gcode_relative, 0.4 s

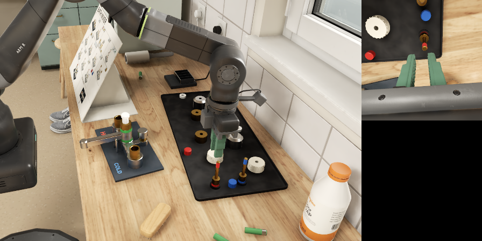R 623 -313 127, -1 1 -100, -10 -100 0, 18. Base. Camera 299 -918 670, 29 78 -56, 95 -32 4

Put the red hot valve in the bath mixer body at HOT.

G91 G1 X4.8 Y-5.8 Z-1.0
